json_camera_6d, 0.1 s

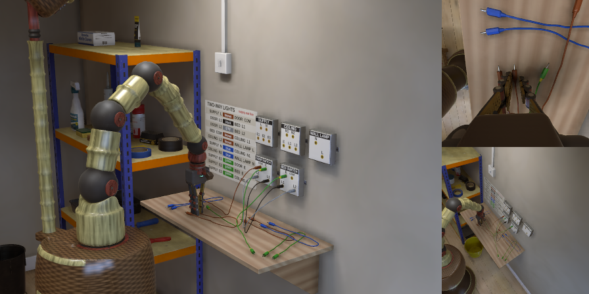R -95 257 2441, 0 97 26, 75 -17 64, 17. Base. Camera 854, 0 -97 -24
{"arm": {"position": [-0.095, 0.257, 2.441], "rotation": [-0.666, -0.196, 0.719, 0.746, -0.174, 0.643], "gripper": 0.017}, "base": [0.000, 0.000, 0.000]}

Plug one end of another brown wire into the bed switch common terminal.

{"arm": {"position": [-0.095, 0.261, 2.442], "rotation": [-0.666, -0.196, 0.719, 0.746, -0.174, 0.643], "gripper": 0.000}, "base": [0.000, 0.000, 0.000]}
